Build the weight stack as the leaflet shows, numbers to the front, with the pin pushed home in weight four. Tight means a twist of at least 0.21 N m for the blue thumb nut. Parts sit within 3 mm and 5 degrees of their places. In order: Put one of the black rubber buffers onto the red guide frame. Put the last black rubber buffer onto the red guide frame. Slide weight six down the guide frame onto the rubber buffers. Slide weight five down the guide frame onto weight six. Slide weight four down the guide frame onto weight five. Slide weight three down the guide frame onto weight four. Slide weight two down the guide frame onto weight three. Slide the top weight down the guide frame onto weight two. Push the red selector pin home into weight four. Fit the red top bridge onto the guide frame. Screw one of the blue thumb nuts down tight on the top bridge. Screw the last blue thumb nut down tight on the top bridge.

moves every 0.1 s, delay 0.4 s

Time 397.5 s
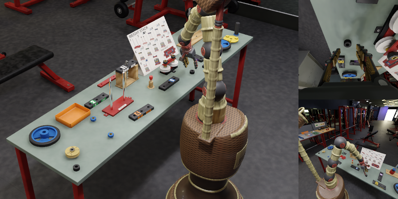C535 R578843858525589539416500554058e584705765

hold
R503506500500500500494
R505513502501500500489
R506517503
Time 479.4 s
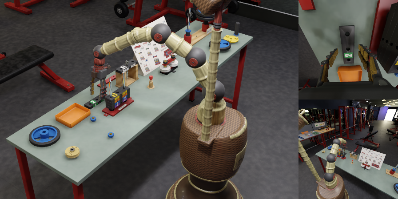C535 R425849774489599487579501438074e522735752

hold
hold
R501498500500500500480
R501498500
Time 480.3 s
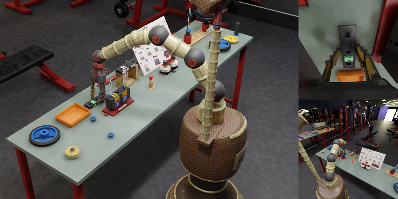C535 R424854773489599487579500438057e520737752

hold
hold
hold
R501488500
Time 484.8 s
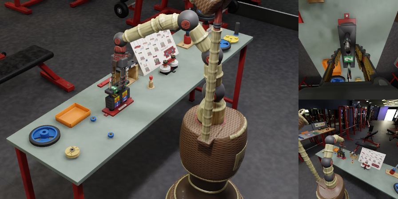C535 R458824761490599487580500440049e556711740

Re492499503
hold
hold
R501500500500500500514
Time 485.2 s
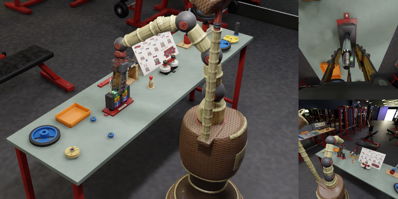C535 R459829761490599487580500440049e554712740

hold
hold
hold
hold
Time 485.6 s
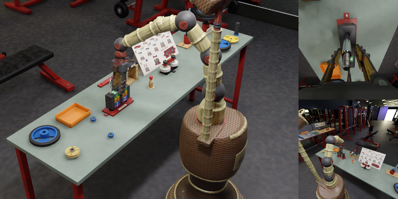C535 R459829761490599487580500440049e554711740

hold
hold
hold
R502496501
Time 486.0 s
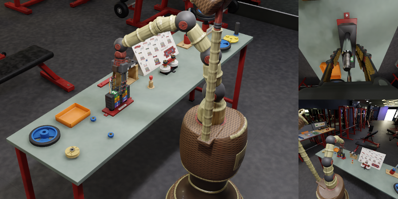C535 R458829761490599487580500440062e553712740

R503486503
R506473507
R514461515499500501503
R522455524498500502505
R529454534500500505500
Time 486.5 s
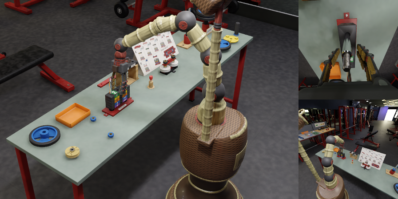C535 R459828761490599487580500440063e554711740

R534457539504501507507
R535461541507501508500
R533463543509501507503
R528471550509501506500
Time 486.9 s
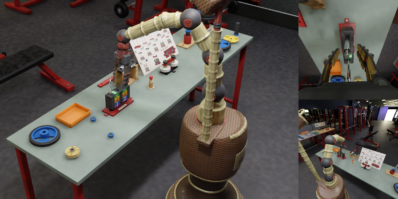C535 R465813768487598485580501440063e566706740

R522481557509501505500
R511497562507501504500
R501510563
R492524560497500501500
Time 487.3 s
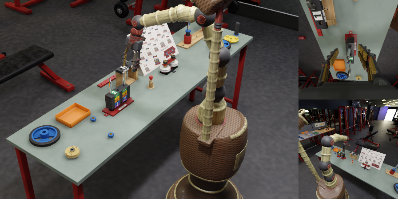C535 R479797785476597495578516440073e581702736

R486531556492499500500
R484534551486498499500
R484531546483498499500
R488525536481498499500
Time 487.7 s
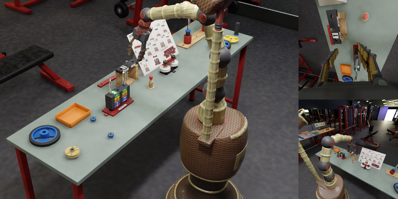C535 R482797810472596501577524441073e575704746

R492517524482498500500
R497508511489498500500
R500501502
R500497497
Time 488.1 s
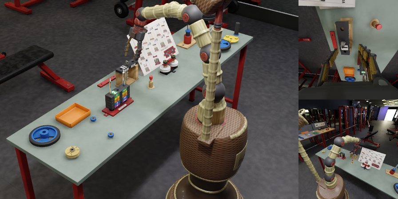C535 R475810831474594480579509440073e558718772

hold
hold
hold
hold
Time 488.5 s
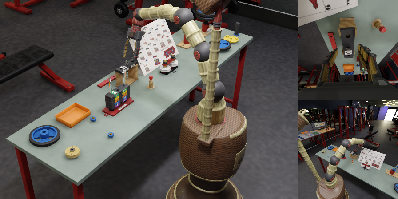C535 R474814836475591467581500441073e555723779

hold
hold
hold
R500499498
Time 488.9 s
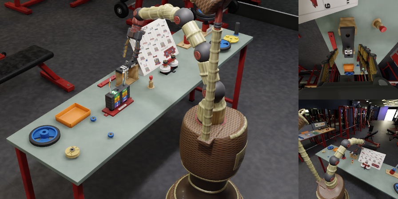C535 R473814836475591467581501441073e554724779

hold
R500498498
hold
hold
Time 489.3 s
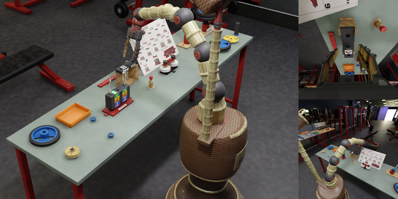C535 R473814835475591467581501441073e554723779

hold
R498507495500500500496
R496516491500501500491
R495520490
R495517491500500500486
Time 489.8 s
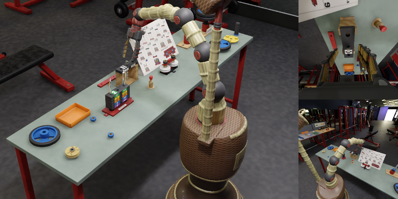C535 R473814835475591467581501441073e554723779

R496514492
R497512494
R499507496
hold
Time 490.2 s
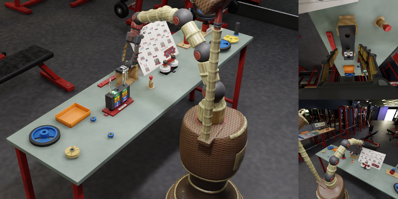C535 R471822832475591467580500440068e553725779

hold
R501498499500500501480
hold
hold
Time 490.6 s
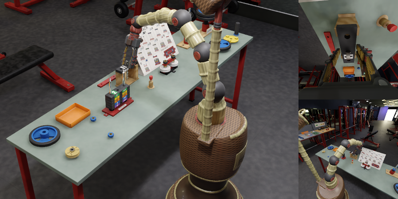C535 R470825831475591467580500440059e552725779

hold
hold
R501498499
hold
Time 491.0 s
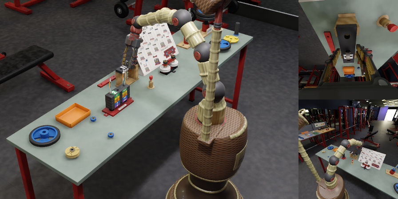C535 R470825830474591467580501440055e552725779

hold
hold
hold
R501487499
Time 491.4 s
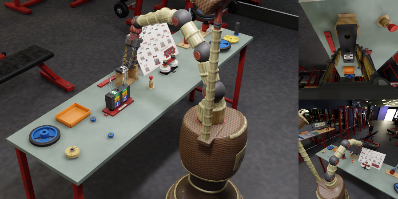C535 R470825831474591467580501440049e552725779

R501476499
R500464500
R501456500
R501449500
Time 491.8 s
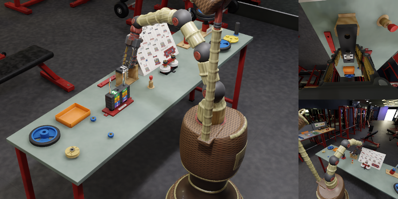C535 R470825830475591467580501440049e552725779

R499444498
R489446484
R478453467
R469467452
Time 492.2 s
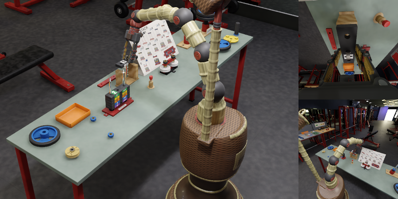C535 R470810831475591467580501440049e554721776

R465480445
R465491443
R468494442
R474494440
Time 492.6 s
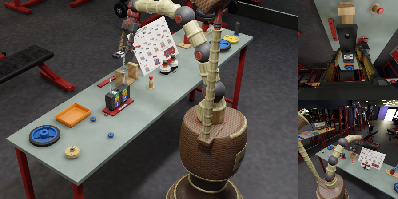C535 R463793819474591467580501440049e554717768

R482492438
R499490437
R515489439
R528488447
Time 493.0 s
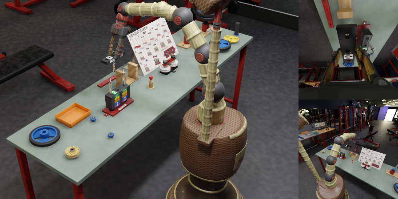C535 R448792795475591467580501440049e552714758

R532490456
R526499471
R517507483
R507506494
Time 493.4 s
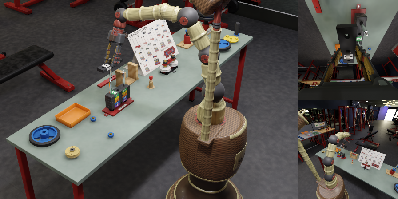C535 R451790770474591468580502440049e562707744

hold
hold
hold
hold
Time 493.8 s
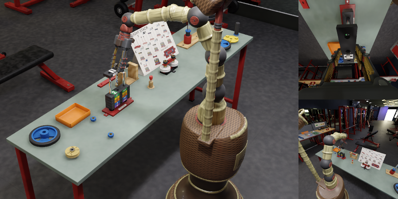C535 R459792760474591467580501440049e568705740

R503495501
hold
hold
hold
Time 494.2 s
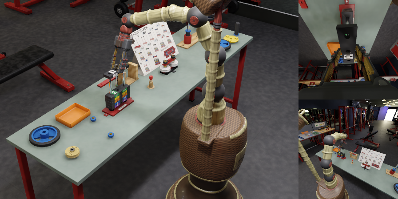C535 R459792760474591467580501440049e569705739

hold
R502495501
R503495502
hold
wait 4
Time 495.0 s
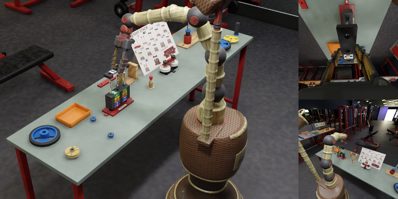C535 R459792761474591467580501440049e569705739

hold
R502500501
R502505500
R502509500
R502508500499500501500
R502507501
R502507501
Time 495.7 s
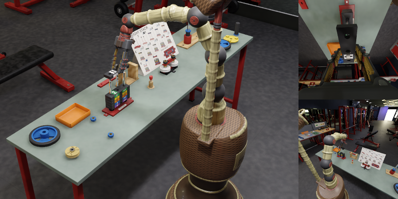C535 R459794761474591467580501440049e568705740

R502507501e491500504
R502509501
R502514501
R503522501
